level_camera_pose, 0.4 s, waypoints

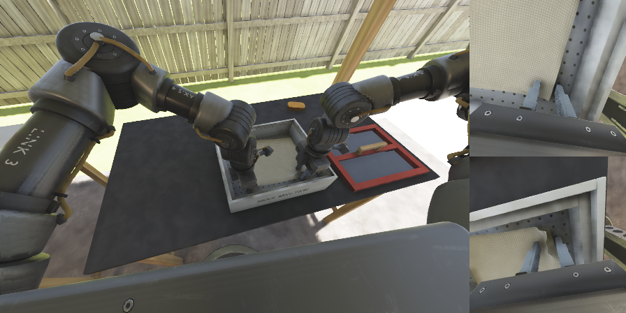R 250 502 306, 1 100 0, 24 0 -97, 31. L 46 502 258, 17 98 5, 24 0 -97, 30. Base. Head -8 53. Camera 554, 0 80 60, 100 0 0
R563626327501600500524500403031 L511626314517598505524500403030 B500500500 E500500

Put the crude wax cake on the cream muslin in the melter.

R563618324500600500524500403031 L512618312
